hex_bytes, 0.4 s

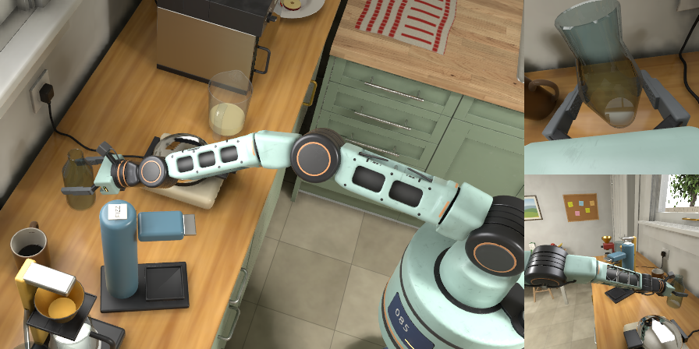R -282 1375 1027, -90 41 18, 19 0 98, 80. Camera 1469, 10 78 61, 99 -13 0

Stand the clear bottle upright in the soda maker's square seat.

7FC8057FB8008008002AB
